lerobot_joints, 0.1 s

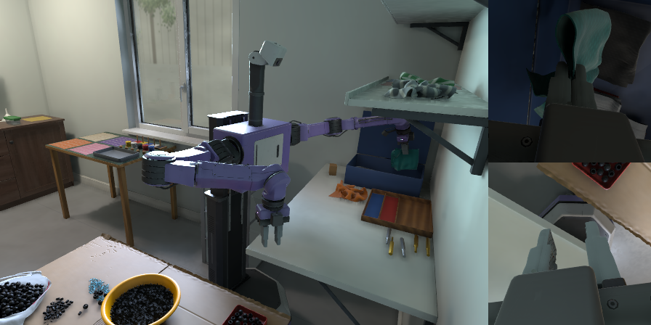R joints 144 80 36 131 -52 -102 111, 380 -306 111, 0 0 -100, -54 -84 0, 33. L joints 95 78 99 54 -84 -100 13, 479 769 194, 16 40 -90, 16 -91 -37, 5. Torso joints 691. Base. Camera 842 -967 651, -62 71 -33, 75 67 2
{"right_j1.pos": 144.5, "right_j2.pos": 80.2, "right_j3.pos": 36.0, "right_j4.pos": 131.1, "right_j5.pos": -52.4, "right_j6.pos": -101.9, "right_j7.pos": 111.0, "right_grip.pos": 35, "left_j1.pos": 95.1, "left_j2.pos": 77.7, "left_j3.pos": 98.8, "left_j4.pos": 53.6, "left_j5.pos": -83.8, "left_j6.pos": -100.1, "left_j7.pos": 12.6, "left_grip.pos": 5, "t1.pos": 691.4, "forward.pos": 0.0, "left.pos": 0.0, "turn_left.pos": 0.0}

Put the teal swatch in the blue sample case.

{"right_j1.pos": 144.5, "right_j2.pos": 80.2, "right_j3.pos": 36.0, "right_j4.pos": 131.1, "right_j5.pos": -52.4, "right_j6.pos": -101.9, "right_j7.pos": 111.1, "right_grip.pos": 35, "left_j1.pos": 92.6, "left_j2.pos": 75.0, "left_j3.pos": 96.8, "left_j4.pos": 45.6, "left_j5.pos": -87.1, "left_j6.pos": -90.3, "left_j7.pos": 5.2, "left_grip.pos": 0, "t1.pos": 691.3, "forward.pos": 0.2, "left.pos": 0.0, "turn_left.pos": 0.0}
